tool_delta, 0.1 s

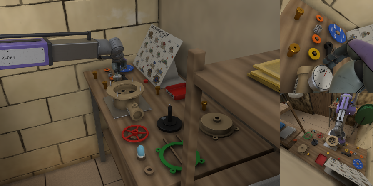R -147 588 1255, 1 100 -1, -3 1 100, 58, tips 15 11 122, 24 84 123, 7 84 123, -8 31 78, -18 32 70. Base. Camera 694, -2 49 87, 100 4 0

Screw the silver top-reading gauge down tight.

R500500499499501440501t500500500i500500500m500500500r500500499l500500501 B500500500
